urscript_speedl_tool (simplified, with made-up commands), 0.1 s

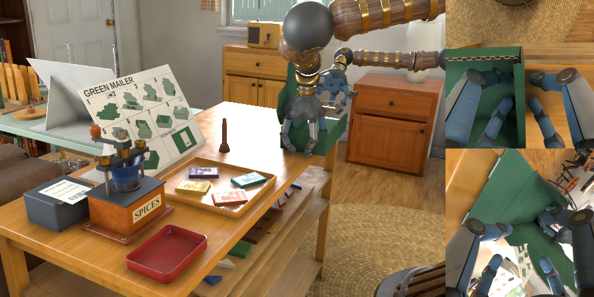R 400 459 1635, -43 54 -73, -34 -84 -42, 82, tips 0 -31 179, 61 0 179, 0 70 179, -62 0 179. L 269 517 1322, 1 100 2, 26 1 -96, 47, tips 0 35 178, 34 2 178, -1 -32 178, -34 0 178. Base. Camera 537, 0 37 93, 100 0 0

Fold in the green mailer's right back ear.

right: speedl(in_tool([-0.033, -0.004, -0.002, -0.01, -0.10, 0.15]), a=5)
right: rq_move(175)
right: set_thumb([0.000, 0.027, -0.001])
right: set_index([-0.038, 0.000, 0.000])
right: set_middle([0.000, -0.038, 0.000])
right: set_ring([0.047, 0.000, 0.000])
left: speedl(in_tool([0.000, 0.000, 0.000, 0.00, 0.00, 0.00]), a=5)
left: rq_move(180)
left: set_thumb([0.000, 0.000, 0.000])
left: set_index([0.000, 0.000, 0.000])
left: set_middle([0.000, 0.000, 0.000])
left: set_ring([0.000, 0.000, 0.000])
set_base([0.000, 0.000, 0.00])
